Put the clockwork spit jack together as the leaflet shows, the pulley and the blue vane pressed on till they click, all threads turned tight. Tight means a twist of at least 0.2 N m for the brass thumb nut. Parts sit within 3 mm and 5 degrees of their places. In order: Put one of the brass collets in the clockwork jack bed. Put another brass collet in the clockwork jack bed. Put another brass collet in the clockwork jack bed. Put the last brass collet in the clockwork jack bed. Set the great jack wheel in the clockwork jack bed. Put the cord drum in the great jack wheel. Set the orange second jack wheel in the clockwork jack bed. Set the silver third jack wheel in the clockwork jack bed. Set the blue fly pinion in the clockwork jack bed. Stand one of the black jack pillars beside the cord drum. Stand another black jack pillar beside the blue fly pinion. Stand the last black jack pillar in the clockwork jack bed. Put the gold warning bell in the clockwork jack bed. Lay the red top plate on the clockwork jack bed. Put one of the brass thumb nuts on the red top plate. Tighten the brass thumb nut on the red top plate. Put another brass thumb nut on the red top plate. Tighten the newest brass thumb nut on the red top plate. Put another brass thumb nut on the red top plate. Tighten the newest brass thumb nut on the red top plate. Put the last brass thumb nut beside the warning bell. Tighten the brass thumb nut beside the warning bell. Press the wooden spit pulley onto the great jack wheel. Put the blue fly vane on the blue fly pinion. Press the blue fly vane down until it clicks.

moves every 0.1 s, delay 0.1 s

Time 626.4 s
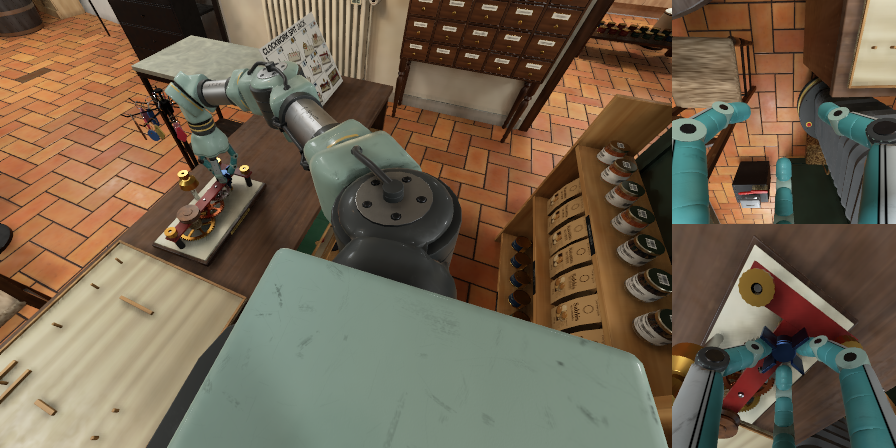C553 R418638402500600500597500474026t500479647i518511647m482510646e478562369 L379598182500600500491500600075t500546646i539477647m460477646e413535119 E429553

Rt500499499m504498500
Rm504498500
Rm504497500
Rm504497500
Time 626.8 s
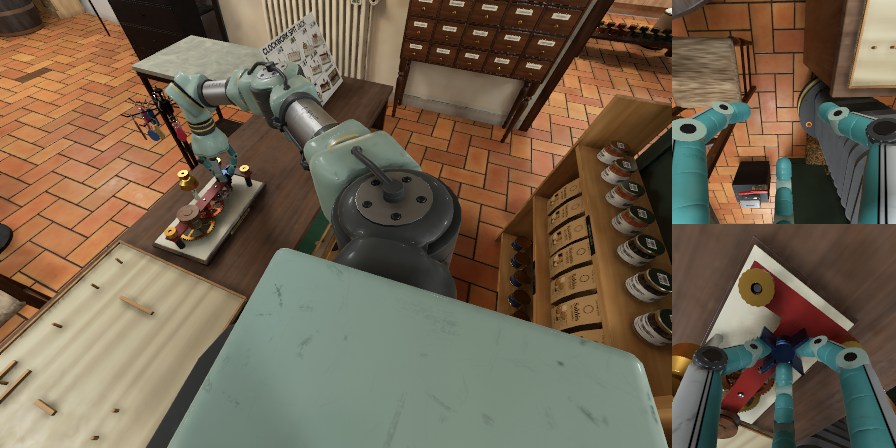C553 R418638402500600500597500474023t500478647i518510647m486508647e478562368 L379598182500600500491500600075t500546646i539477647m460477646e413535119 E429553

Rm504497500
Rm505498500
Rm505498500
Rm502499499
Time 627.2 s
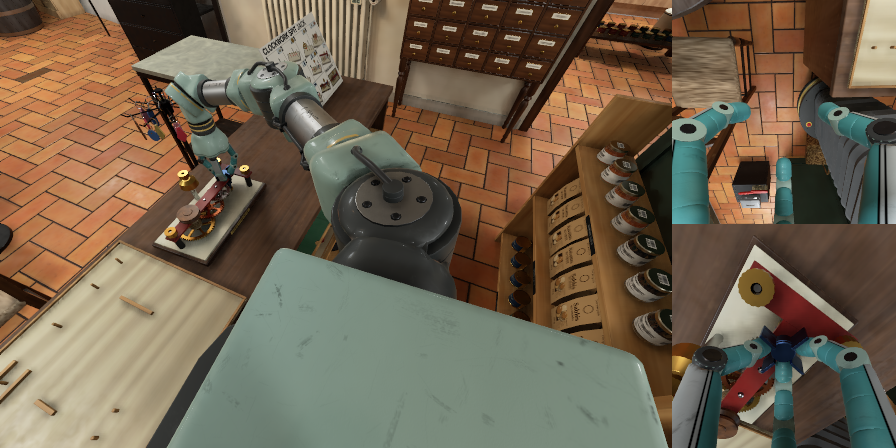C553 R418638402500600500597500474020t500478647i518510647m490505647e478562368 L379598182500600500491500600075t500546646i539477647m460477646e413535119 E429553

Rt500507498i491495496m507495495
Rt500512495i484491492m514492490
R501498499t500515493i481489489m518490487
R501494499m517490488
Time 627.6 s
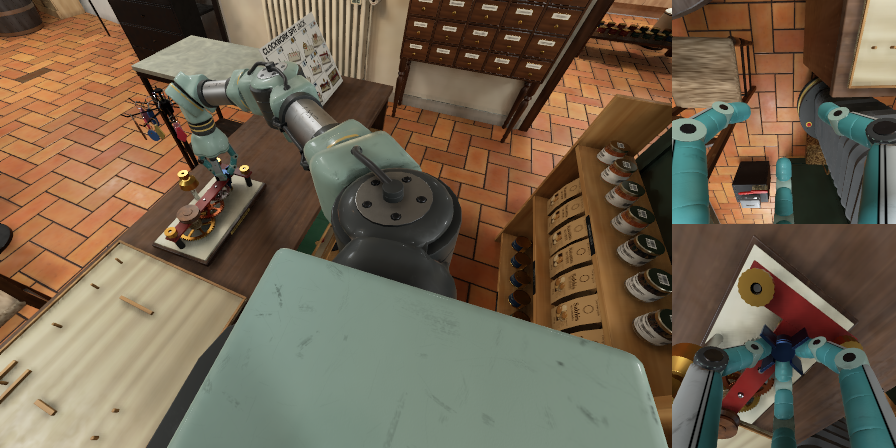C553 R418639402500600499597500474016t500479646i516510646m492504646e478562368 L379598182500600500491500600075t500546646i539477647m460477646e413535119 E429553

R501489499
R501485500i486487491m516493490
R501485500m516494490
Ri487486491
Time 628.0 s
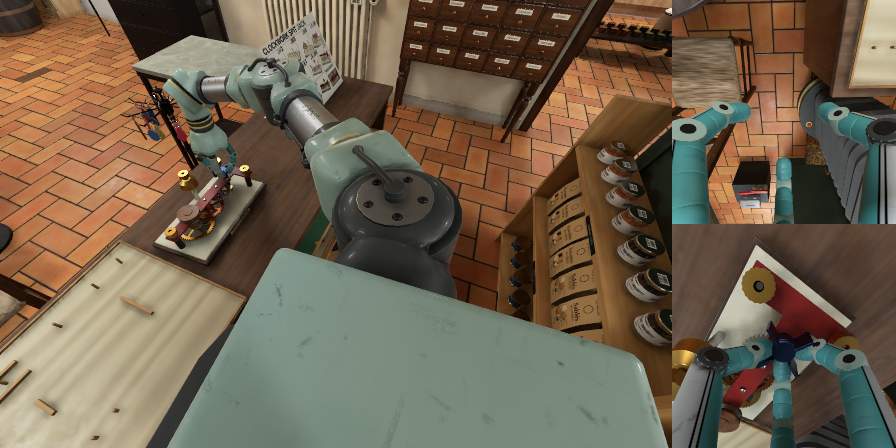C553 R418636402500600499597500474014t500480645i514511645m493502645e479561369 L379598182500600500491500600075t500546646i539477647m460477646e413535119 E429553

hold
R501491500
hold
Ri487484491m516495490
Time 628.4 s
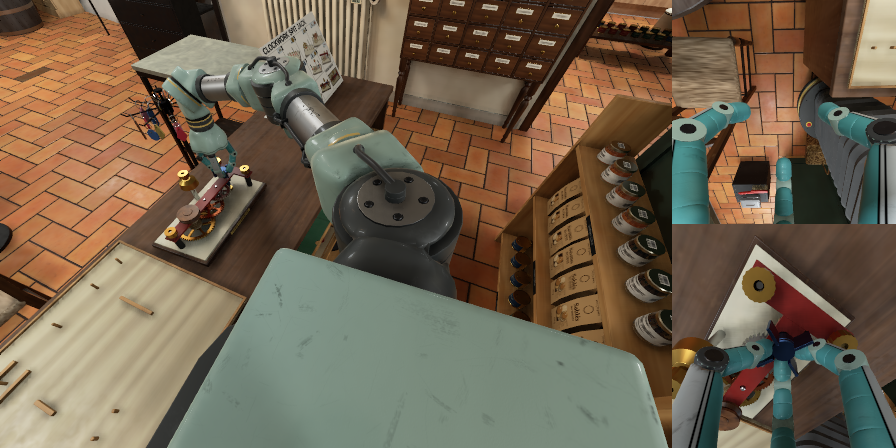C553 R418636401500600499597499474014t500480646i514511645m493502645e479560369 L380597182500600500491500600075t500546646i539477647m460477646e413535119 E429553

hold
R501497500
R501502500
R501505500t500514494i487483490m514494491
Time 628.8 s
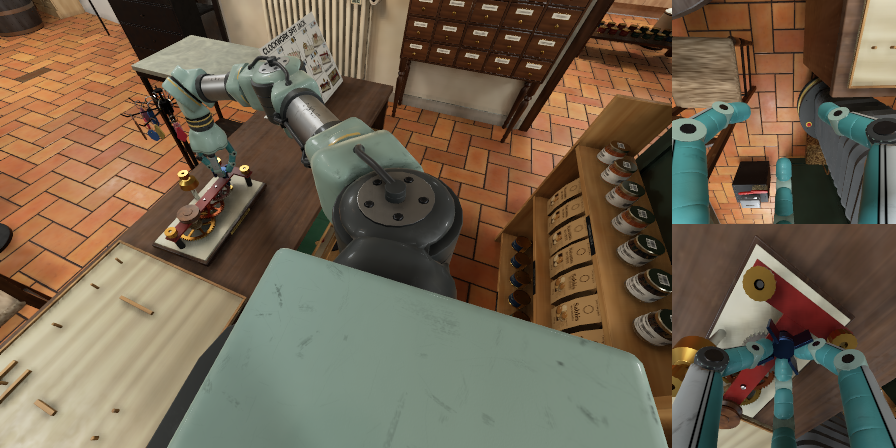C553 R418636402500600499597500474014t500480646i515511646m494503645e479560369 L379598182500600500491500600075t500546646i539477647m460477646e413535119 E429553

R501508501
R501508501
hold
hold
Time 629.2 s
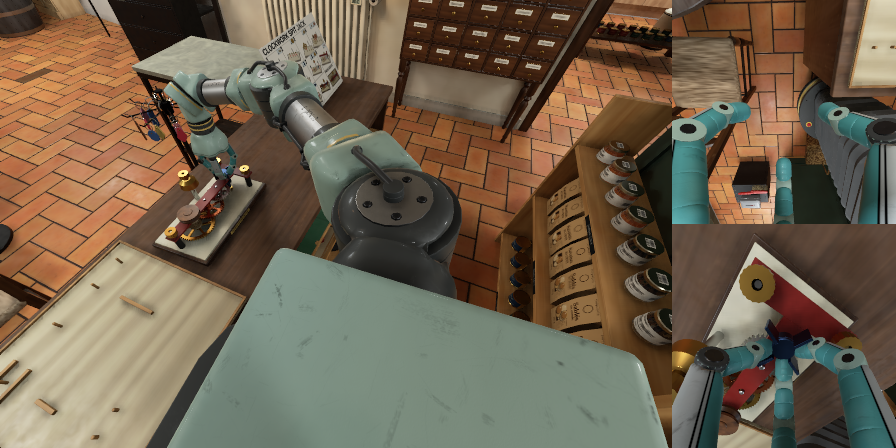C553 R418638402500600499597500474013t500480646i515510646m495503644e478562369 L379598182500600500491500600075t500546646i539477647m460477646e413535120 E429553

Rt500514493i487483489m513494492
hold
Rt500511495i490487492m509496494
Rt500504498i496495498m503499498
Rt500499500i500500501m499500500
Rt500498500i502501500m498501500
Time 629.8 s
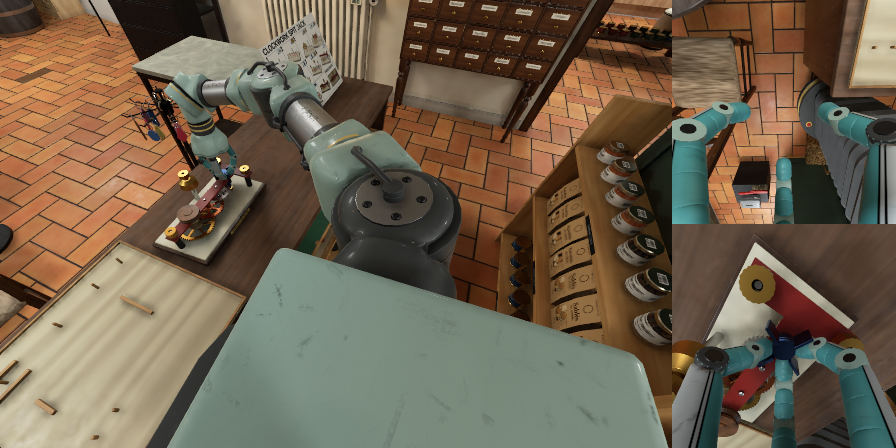C553 R418638402500600499597500474015t500480646i516511646m494504645e478562369 L379598182500600500491500600075t500546646i539477647m460477646e413535120 E429553

Rt500497500i503500500m498501500
Rt500496500i504501499m498502499
Rt500486500i512505500m481511500
Rt500488500i515506500m476514500
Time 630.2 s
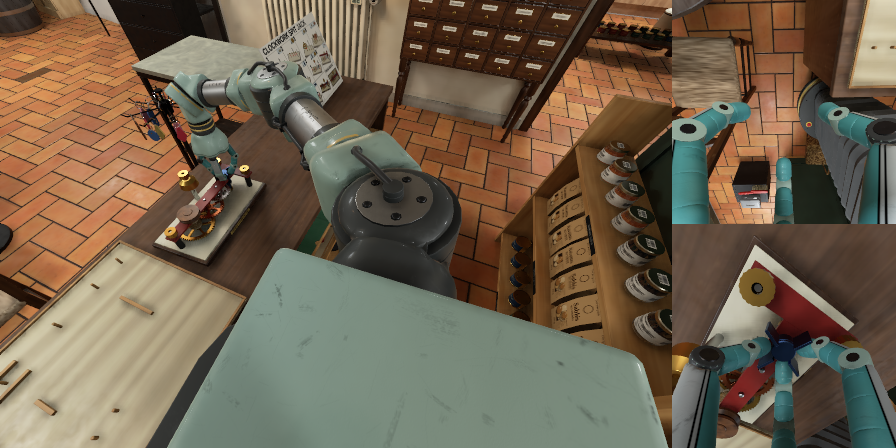C553 R418638402500600500597500474023t500475646i519513646m490506645e478562368 L379598182500600500491500600075t500546646i539477647m460477646e413535119 E429553

Rt500494500i510504500m482511501
Ri504501500m493504501
R501496499
R501486499
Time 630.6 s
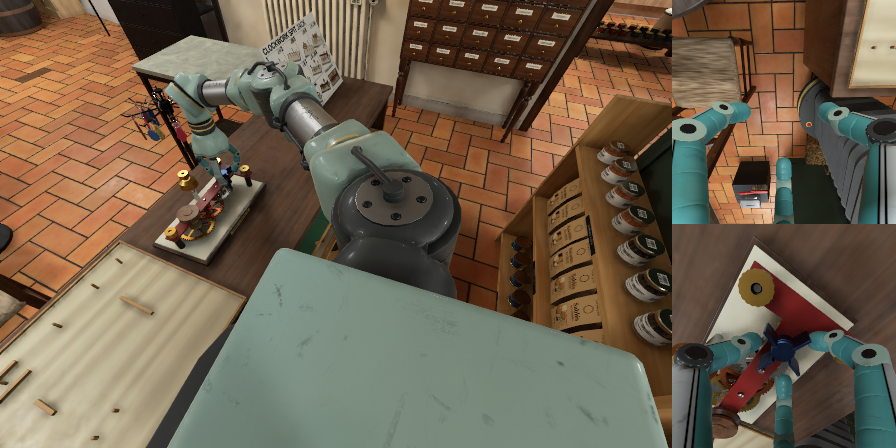C553 R418638402500600500597500474052t500466646i530517646m470517646e478562369 L379598182500600500491500600075t500546646i539477647m460477646e413535119 E429553

R501474499
R501461498
R503454498i499500500
R508451496
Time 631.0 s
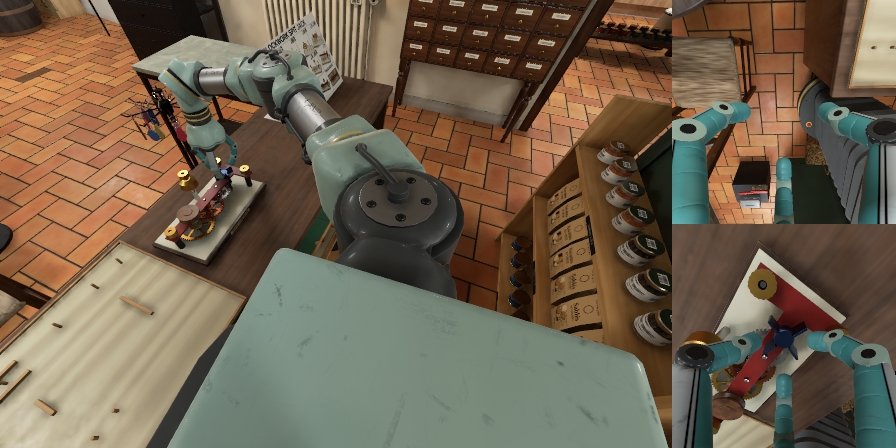C553 R418630402500600500597500474051t500467646i530517646m471517646e480558369 L379598182500600500491500600075t500546646i539477647m460477646e413535119 E429553

R513453494
R516459493
R516467493
R512480495
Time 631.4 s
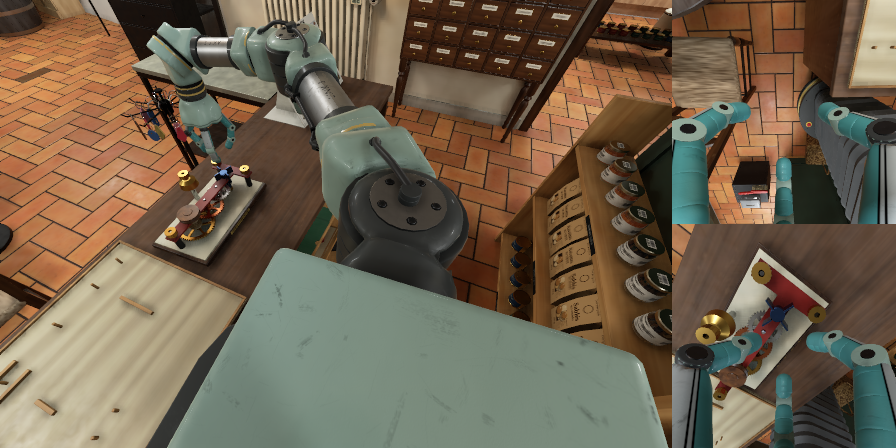C553 R422614400499600500597501474051t500467646i529517646m471517646e486549372 L379598182500600500491500600075t500546646i539477647m460477646e413535119 E429553

R506490497
hold
hold
hold
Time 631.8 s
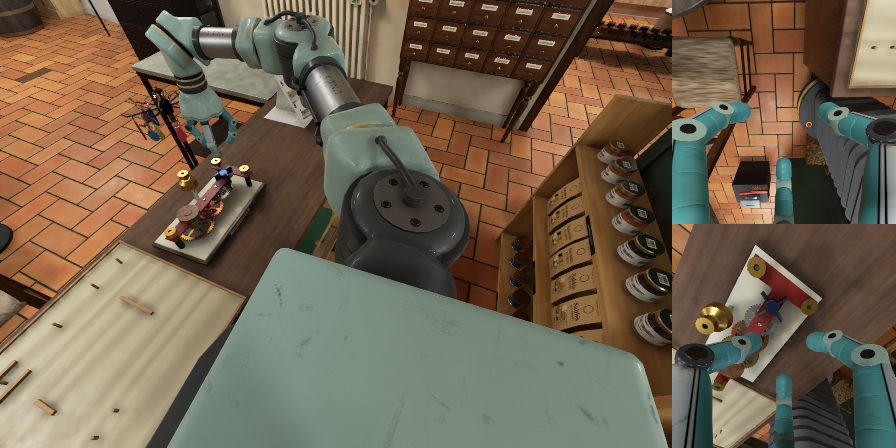C553 R423611400500600500597500474051t500467646i529517646m471517646e489547373 L379598182500600500491500600075t500546646i539477647m460477646e413535119 E429553

hold
hold
hold
hold
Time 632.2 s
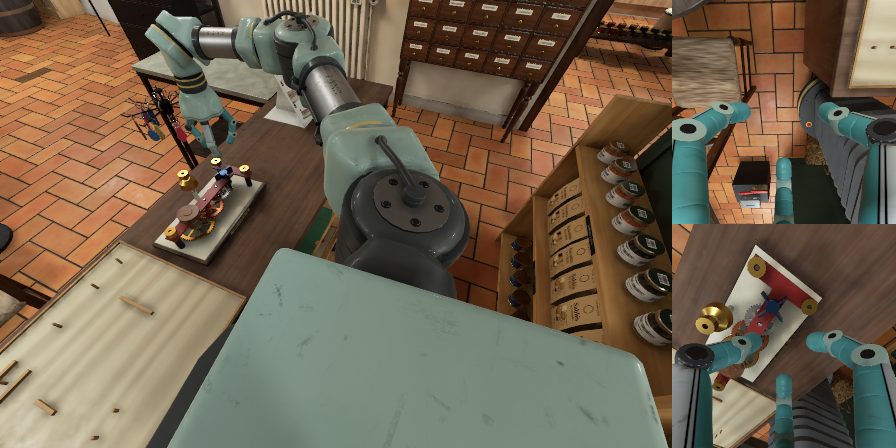C553 R423611400500600500597500474051t500467646i529517646m471517646e489547373 L379598182500600500491500600075t500546646i539477647m460477646e413535119 E429553

hold
hold
hold
hold
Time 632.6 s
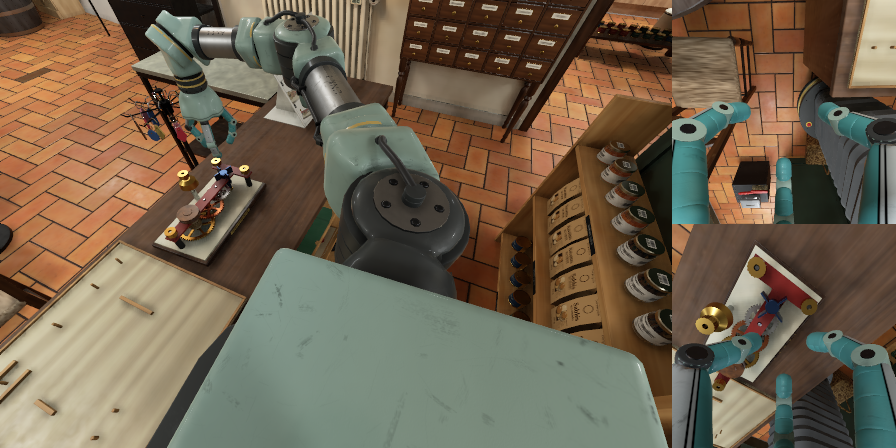C553 R424611400500600500597500474051t500467646i529517646m471517646e489547373 L379598182500600500491500600075t500546646i539477647m460477646e413535119 E429553

done
